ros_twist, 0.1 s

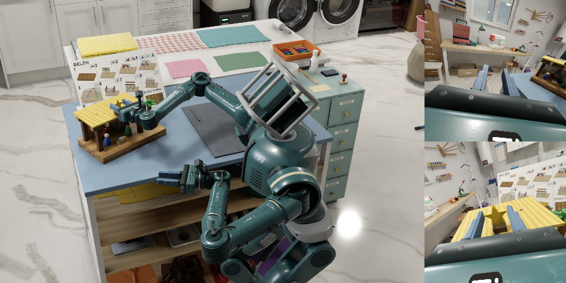R 582 -456 229, 54 -84 -6, -84 -54 -3, 50. L 455 13 183, 97 -26 1, -26 -97 -1, 30. Base. Camera 535 1368 1225, -16 -82 -55, -98 19 0

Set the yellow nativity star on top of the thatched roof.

right_twist: {linear: {x: -0.001, y: 0.001, z: -0.014}, angular: {x: -0.04, y: -0.06, z: 0.00}}
right_gripper: {position: 0.065}
left_twist: {linear: {x: 0.000, y: 0.000, z: 0.000}, angular: {x: 0.00, y: 0.00, z: 0.00}}
left_gripper: {position: 0.030}
cmd_vel: {linear: {x: 0.000, y: 0.000}, angular: {z: 0.00}}
